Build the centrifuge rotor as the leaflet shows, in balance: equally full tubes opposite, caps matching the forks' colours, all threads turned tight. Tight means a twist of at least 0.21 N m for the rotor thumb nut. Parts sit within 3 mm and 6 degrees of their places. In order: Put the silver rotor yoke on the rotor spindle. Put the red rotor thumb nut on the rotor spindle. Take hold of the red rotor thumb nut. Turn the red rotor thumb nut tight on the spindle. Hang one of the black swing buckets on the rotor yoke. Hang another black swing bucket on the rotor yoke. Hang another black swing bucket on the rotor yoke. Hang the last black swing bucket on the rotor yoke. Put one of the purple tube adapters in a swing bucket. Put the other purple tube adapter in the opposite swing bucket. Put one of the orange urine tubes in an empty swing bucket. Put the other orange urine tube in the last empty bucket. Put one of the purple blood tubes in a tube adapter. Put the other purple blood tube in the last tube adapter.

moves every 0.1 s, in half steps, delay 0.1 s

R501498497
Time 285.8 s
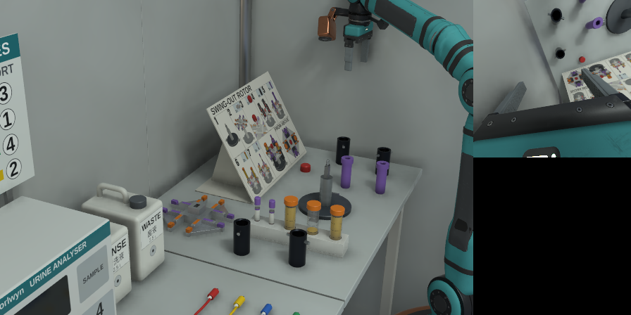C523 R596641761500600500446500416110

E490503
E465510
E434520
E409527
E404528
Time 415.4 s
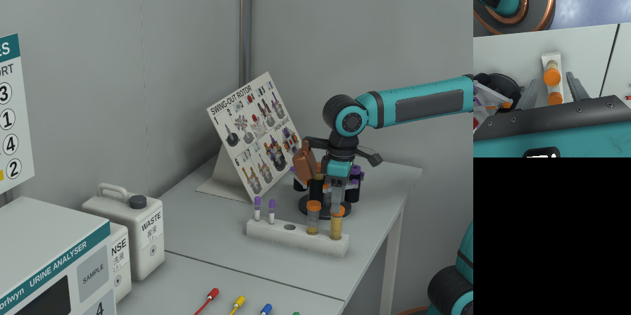C523 R566690618500600500470500405055

R502516499
R504508499
hold
hold
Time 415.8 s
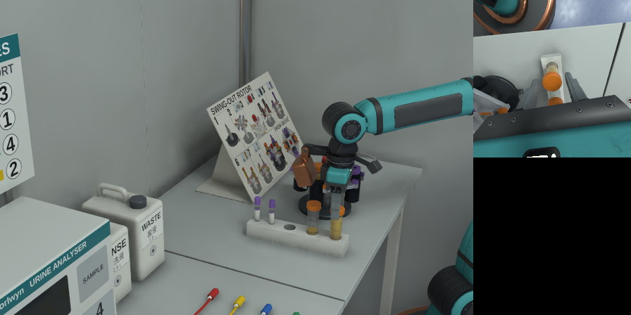C523 R566693618500600500470500405050

R502498499500500500477
hold
hold
hold
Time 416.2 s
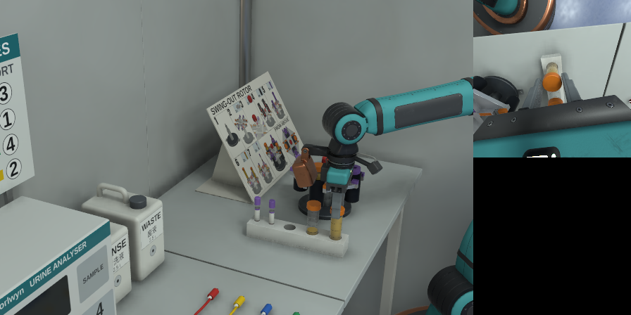C523 R566694618500600500470500405034

hold
R502498499500500500492
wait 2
R502488499
R502478499
R502460499
R502446499
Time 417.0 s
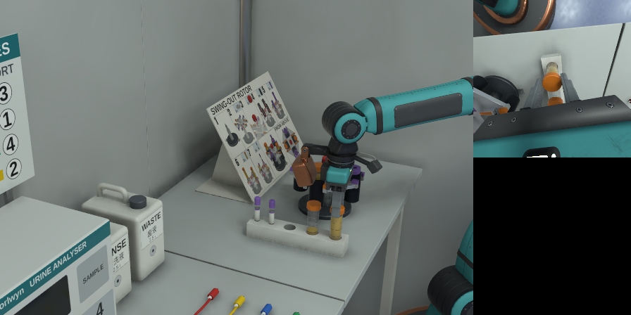C523 R566692618500600500470500405034

R503434501
R505424509
R511414534
R520406563
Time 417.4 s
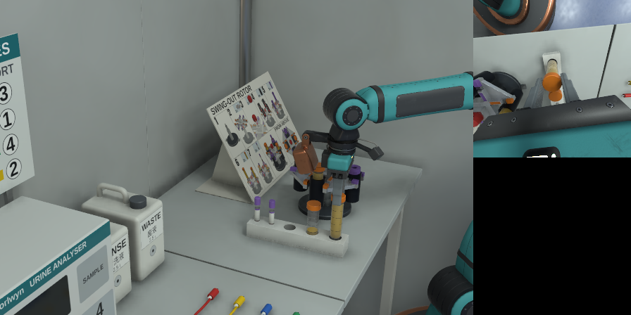C523 R566683619500600500470500405034

R529404590
R535408604
R539414614
R540422619
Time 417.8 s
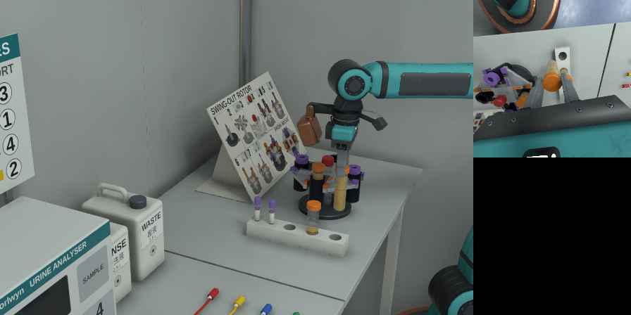C523 R569671628500600499470499405034

R542430623
R543438629
R541450634
R536464638
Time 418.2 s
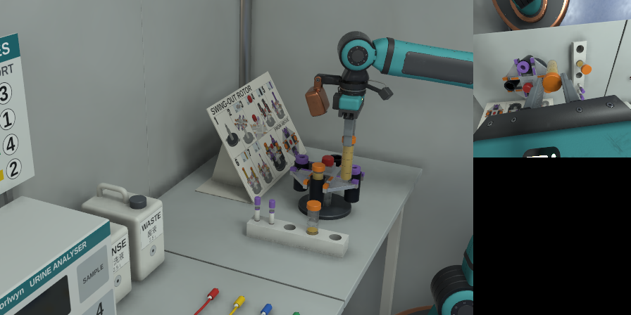C523 R576657649500600499470499405034

R525482643
R514498642
R500514637
R488526621
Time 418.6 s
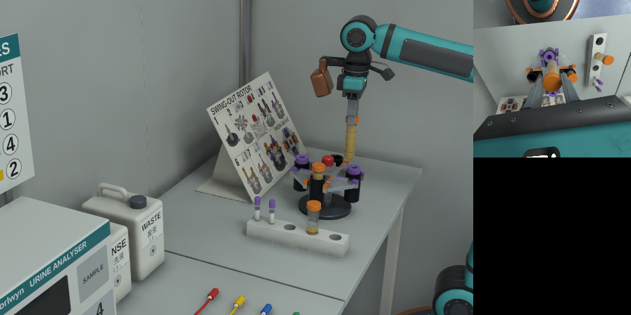C523 R580653671500600499470499405034

R480532601
R477532579
R480524557
R486518536
